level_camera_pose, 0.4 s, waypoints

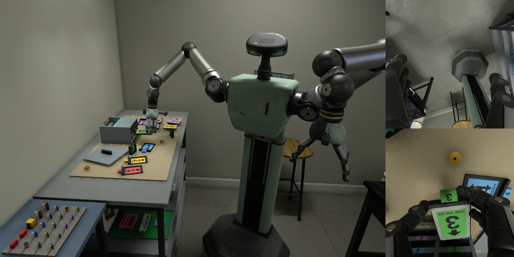R -245 626 1467, -6 100 -3, 2 -3 -100, 65, tips 0 -41 145, 23 19 144, 0 42 147, -23 39 146. L 388 388 661, 0 100 0, -83 0 55, 126, tips 0 76 145, 23 -74 147, 0 -74 147, -23 -74 147. Base. Camera 718, 1 39 92, 100 -2 0
R439657617494600497502497400065t500500500i500500500m500500500r500500500 L597597415500600500417500555126t500500500i500500500m500500500r500500500 B500500500

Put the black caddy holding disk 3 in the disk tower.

R432657617493600496500496400051t500535490i500491498m500473494r500477496
